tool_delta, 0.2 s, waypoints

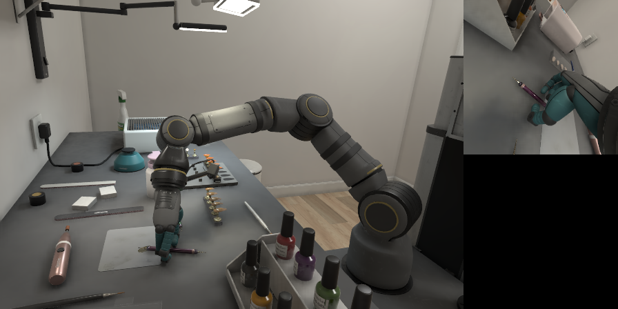R -95 344 469, 2 100 0, -8 0 -100, 16, tips 14 19 91, 14 60 92, 5 37 63. Base. Camera 1093, 1 31 95, 100 -4 0

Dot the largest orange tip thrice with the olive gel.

R501500470500500500519t499487502i499512502m501500500 B500501500
